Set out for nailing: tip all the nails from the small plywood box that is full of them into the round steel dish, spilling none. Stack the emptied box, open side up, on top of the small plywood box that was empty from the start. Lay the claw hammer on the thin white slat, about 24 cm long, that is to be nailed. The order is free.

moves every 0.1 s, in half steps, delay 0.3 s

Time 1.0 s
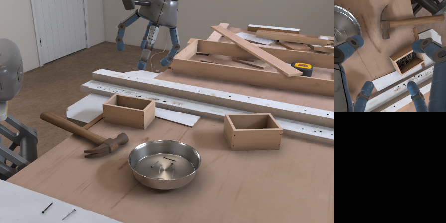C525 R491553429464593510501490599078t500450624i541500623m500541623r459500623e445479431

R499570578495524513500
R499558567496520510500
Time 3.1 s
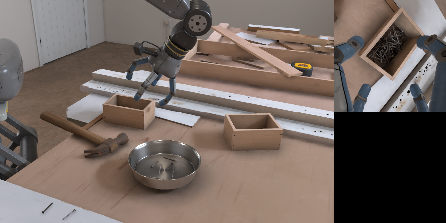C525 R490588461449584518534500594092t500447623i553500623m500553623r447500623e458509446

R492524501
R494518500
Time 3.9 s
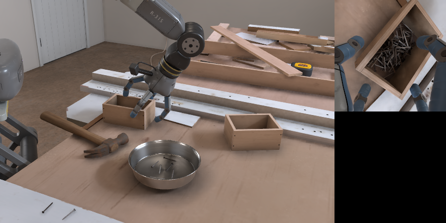C525 R488598462449584518533500594092t500447623i553500623m500553623r447500623e459514446

Ri488500500m500488500r512500500
Ri488500500m500488500r512500500
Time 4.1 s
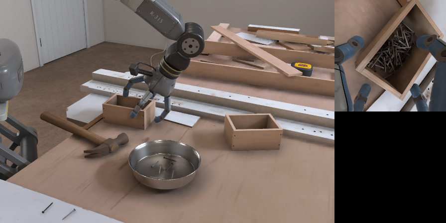C525 R488598462449584518533500594090t500448623i552500623m500552623r448500623e459514446

Rt500492500i488500500m500501500r512500500
Rt500512498i484500497m500482497r516500497
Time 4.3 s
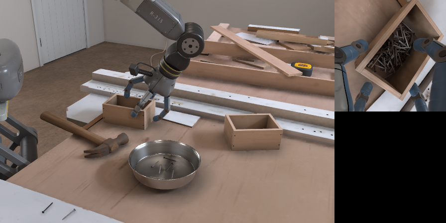C525 R488598462449584518533500594075t500457623i544500623m500545623r456500623e459514446

Rt500527492i470500488m500465489r530500488
Rt500537486i463500479m500453478r538500479
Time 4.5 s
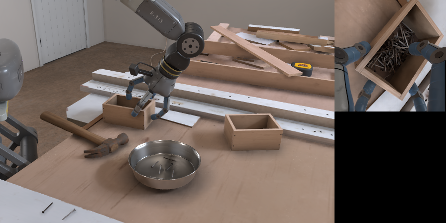C525 R488598462449584518533500594076t500455624i538500623m500545623r462500623e459514446

Ri473500484r535500481
Rt500534487i490500495m500453477r532500483
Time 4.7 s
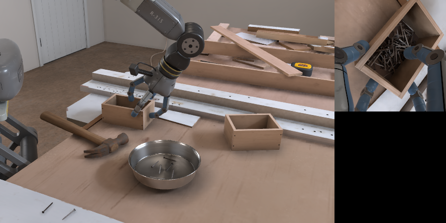C525 R488598462449584518533500594072t500457623i525500620m500542623r468500622e459514446

Ri504500506r523500489
Rt500534487i507500508r520500491
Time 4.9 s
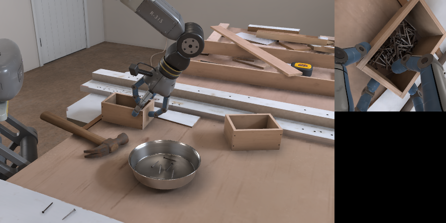C525 R488598462449584518534500594071t500458623i502500607m500543623r476500619e458514446

R498498501501500502500i503500504m501453477r520501491
Ri498500499m501453478r520501491
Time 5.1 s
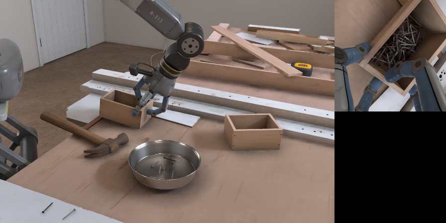C525 R488598462449584518534500594071t500458623i502500608m500543623r477500619e459514446

R497498499i496500497m502453477r520501491
R497494499i497500498m502453477r520501491
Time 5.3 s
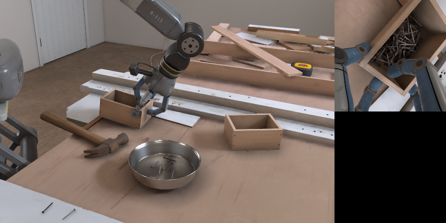C525 R488598462449584518534500594071t500458623i506500613m500543623r477500619e459514446

R498472496500500500500i499500500m502453477r520501492
R502446488497502499500i501500501m503453477r520502491
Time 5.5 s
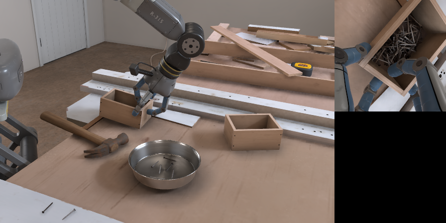C525 R488598462449584518534500594071t500458623i504500611m500543623r477500619e459515446

R510438461487510495500m503453477r520502491
R520440432475518491500m504453477r520502491
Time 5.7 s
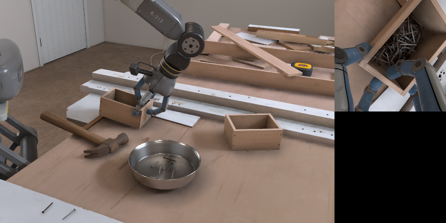C525 R488596462449584518534500594071t500458623i503500611m500543623r477500619e458513446

R527444411468522485500m504453477r520502491
R527446403465524482500m504453477r519502492
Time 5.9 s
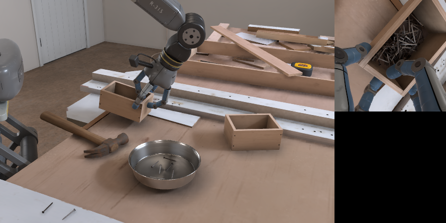C525 R489590459451586516537503593071t500458623i503500611m500543623r477500619e457506445

R527448401463526478500m504453477r519503492
R528450398462526476500m504453477r518503492
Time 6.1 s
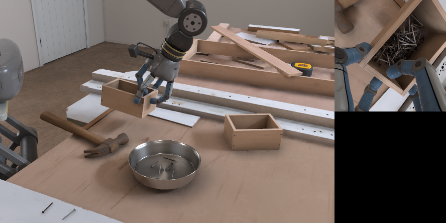C525 R492584449457590510545512589071t500458623i503500611m500543623r477500620e456500442

R527452396462526476500m505453477r518503492
R525454397464526476500m505453477r518503493
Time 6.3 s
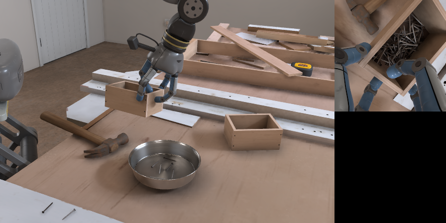C525 R495578438465594501555520581071t500458623i503500611m500543623r477500620e454494439

R523454398465526473500m505453477r517503493
R522452396465526471500m505453477r517503493
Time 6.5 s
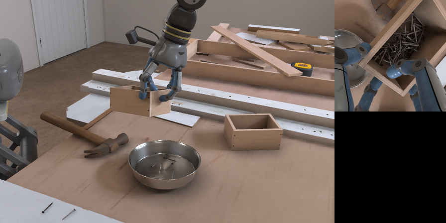C525 R498573427473596491564525572071t500458623i503500611m500543623r477500620e452490436

R522458396464524469500m505453477r516503493
R522468396464522469500m505453477r516504494
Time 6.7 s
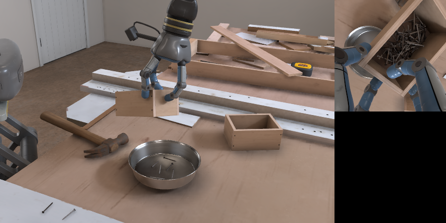C525 R501569415481596481574527562071t500458623i503500611m500543623r477500620e450486433

R519488404468520474500m505453477r515504494
R515508416472516479500i500500499m505453476r515504494
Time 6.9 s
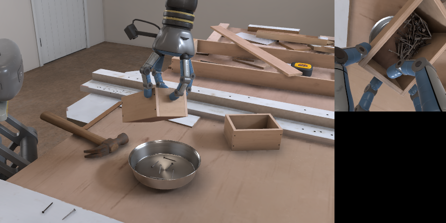C525 R504564404490595469582526551071t500458623i503500611m500543623r477500620e448483431

R511520431478510483500m506453476r514504494
R507524448484508487500m506453477r514504495
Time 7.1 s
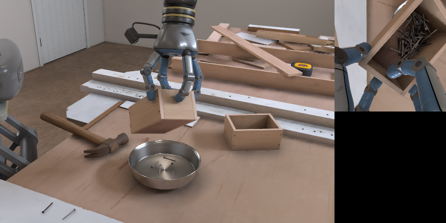C525 R506563393496591459588523542071t500458623i504500611m500543623r477500620e447483428

R504514472490504491500t500533487i500500501m506453477r513504495
R501502491m506453477r513505495
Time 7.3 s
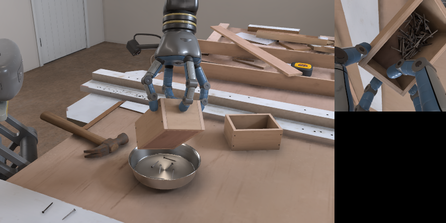C525 R508565385500587451591520536071t500458623i503500611m500543623r477500620e448485426

Rm506453476r512505495
Ri500500499m506453476r512505495
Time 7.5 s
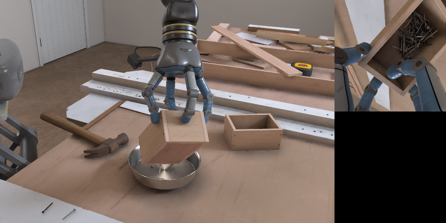C525 R508567381502585448592519533071t500458623i503500611m500543623r477500620e449486425

Ri499500499m506453476r511505496
Rm507454476r511505496
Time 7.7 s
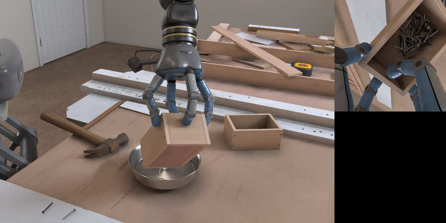C525 R509567381502585447592518533071t500458623i504500612m500543623r477500620e449486425

Ri500500501m507454476r510505496
R496498502m507453477r510506497
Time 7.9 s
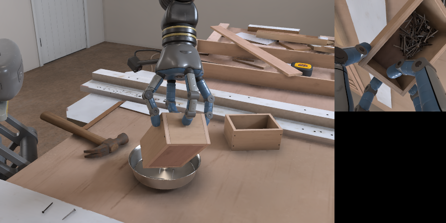C525 R509567381502585447592518533071t500458623i503500611m500543623r477500620e449486425

Rm507454477r509506497
Ri500500499m507454476r509506497
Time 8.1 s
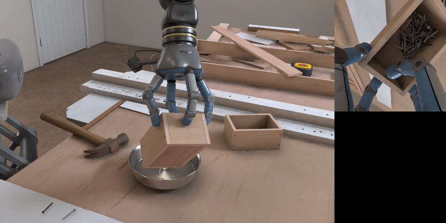C525 R509567381502585447592518533071t500458623i503500611m500543623r477500620e449486425

Rm507454477r509506498
Rm507454476r508506497
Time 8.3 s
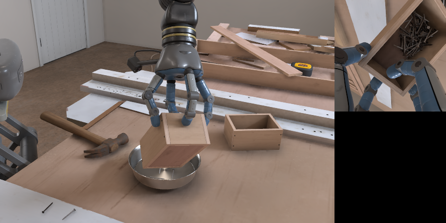C525 R508567381502585447592518533071t500458623i503500612m500543623r477500620e449486425

R493498499500510496500m507454477r508506498
R486500497500530483500i501500501m507454477r507507498
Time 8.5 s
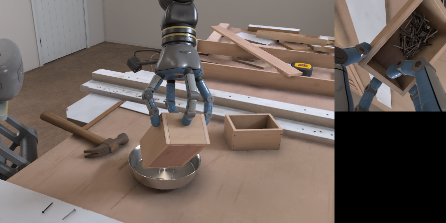C525 R508567381502585447592518533071t500458623i503500611m500543623r477500620e449486425

R487498495500536478500m508454476r507507498
R493498499497530482500m508454476r506507498
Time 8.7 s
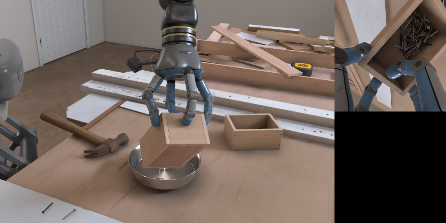C525 R508567381502585447594517531071t500458623i503500611m500543623r477500620e448486425

R512496508491508495500t500532488m508454476r506507499
R537494522484480513500i499500500m508454477r505507499
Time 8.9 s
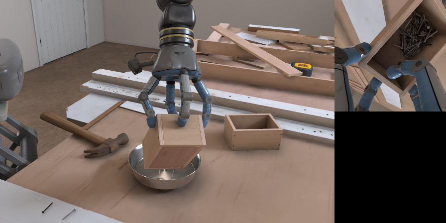C525 R507567381502585447598509517071t500458623i504500611m500543623r477500620e448485425

R550492532476466525500m508454476r505507499
R547492537470466527500m508454476r505508499
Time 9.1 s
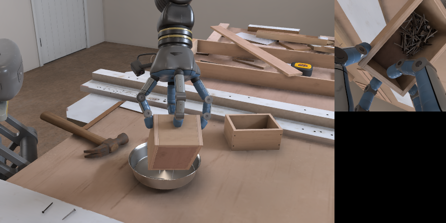C525 R508567381501583444599507512071t500458623i504500611m500543623r477500621e449486426

R537494539467472524500m508454476r505508499
R524498538462480518500m508454477r505508499
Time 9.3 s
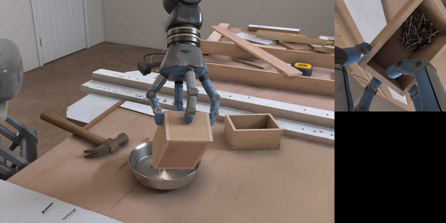C525 R512567383501580439597514521071t500458623i503500611m500543623r476500621e450489428

R507502532463492504500m508454477r505508499
R486502519471506488500m508454477r506508499
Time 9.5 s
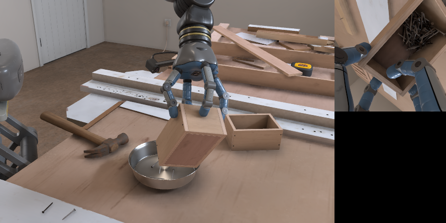C525 R518566388501570428590530531071t500458623i503500611m500543623r476500621e455497434

R473504507480514478500m508454476r506508498
R466504501484516472500m508454476r506508498
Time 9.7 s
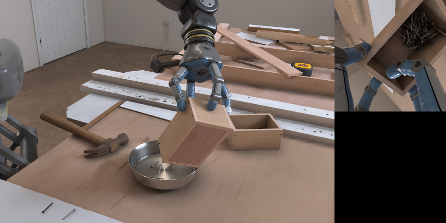C525 R519566391502561421588536530071t500458623i503500611m500543623r476500621e456500437

R463506500486516471500m508454477r506508498
R462506502489516472500m508454477r506508498
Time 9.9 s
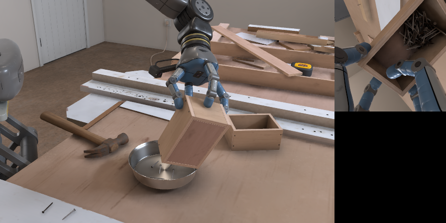C525 R517567393503552415592531522071t500458623i503500611m500543623r476500621e456501441

R462508507488514475500m508454476r506508498
R463508511486512476500m508454476r506508498
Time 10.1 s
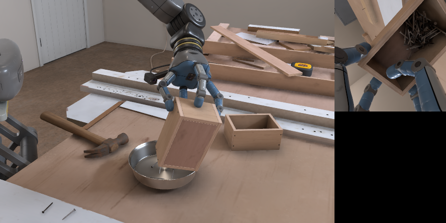C525 R513567393503547412596522515071t500458623i503500611m500543623r476500621e456500442

R469508515478508479500m508454476r506509498
R481510523471504488500m508454477r506509498
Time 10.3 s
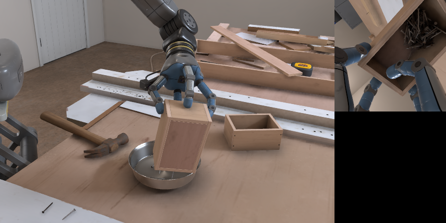C525 R509568393503543410599512509071t500458623i503500611m500542623r476500621e456499443

R487510527469504493500m508454477r506509498
R492506527467502494500m508454477r506509498
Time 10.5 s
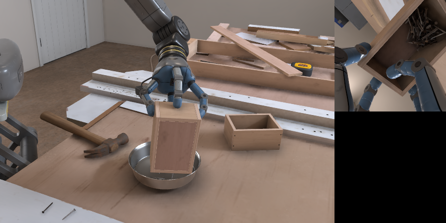C525 R506569395504535407600505506071t500458623i503500611m500542623r476500621e456500445

R493506526466500496500m508454476r506509498
R495508526467500498500m508454476r506509498
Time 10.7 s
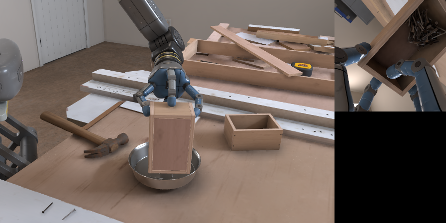C525 R505570397503527404600503504071t500458623i503500611m500542623r476500621e457503446

R497508525467500498500m508454477r506509498
R497508525469500498500m508454477r506509498
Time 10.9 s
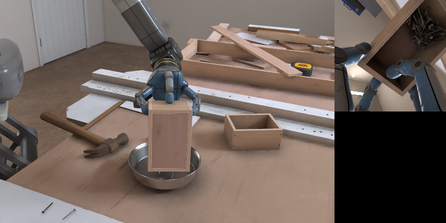C525 R504571401503512401600501503071t500458623i503500611m500542623r476500621e458513451

R498510522471498499500m508454477r506509498
R497508519473498498500m508454477r506509498
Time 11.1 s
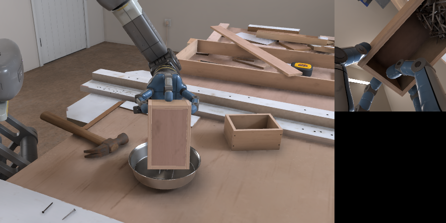C525 R504572404503499400600501503071t500458623i503500611m500542623r476500621e458521453

R496504512480500499500m508454477r506509498
R497500503489500500500m508454477r506509498
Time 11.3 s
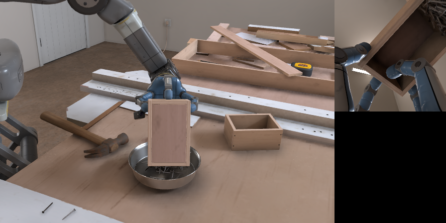C525 R504573407503489401600501503071t500458623i503500611m500542623r476500621e457529454

Rm508454477r506509498
Rm508454477r506509498
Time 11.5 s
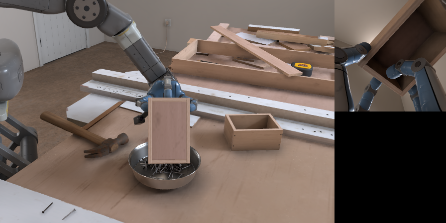C525 R504573409503481402600501503071t500458623i503500611m500542623r476500621e456535454

Rm508454477r506509498
Rm508454477r506509498
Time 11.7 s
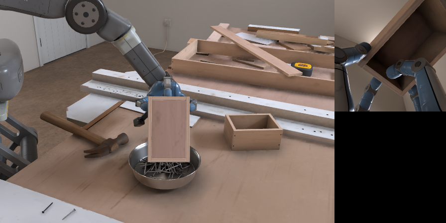C525 R504573409503479402600501503071t500458623i503500611m500542623r476500621e456536454

Rm508454477r506509498
Rm508454477r506509498
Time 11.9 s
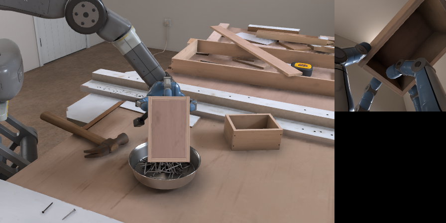C525 R504573409503479402600501503071t500458623i503500611m500542623r476500621e456535454

Rm508454477r506509498
R500496500502500499500m508454477r506509498
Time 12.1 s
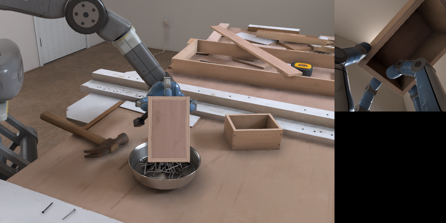C525 R504573409503479402600501503071t500458623i503500611m500542623r476500621e456535454

R509476507513504490500m508454477r506509498
R519452514528508480500m508454477r506509498
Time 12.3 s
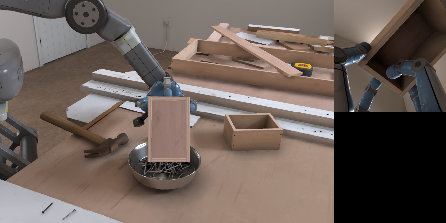C525 R504573409503479402600501503071t500458623i503500611m500542623r476500621e456535454

R525444518541510473500m508454477r506509498
R526446522549512467500m508454477r506509498
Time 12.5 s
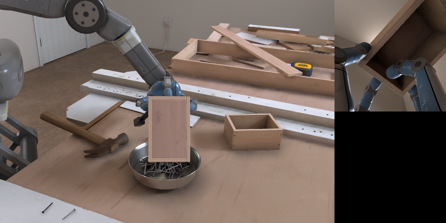C525 R505572409502483401600498502071t500458623i503500611m500542623r476500621e456533455

R525456520553510466500m508454477r506509498
R526470517555510465500m508454477r506509498
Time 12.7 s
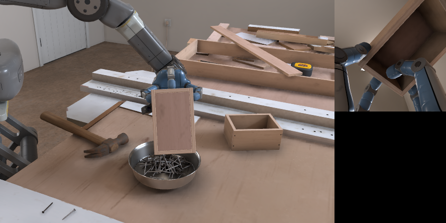C525 R507566411497498400599488497071t500458623i503500611m500542623r476500621e457524456

R526482515554510463500m508454477r506509498
R526490517552510464500m508454477r506509498
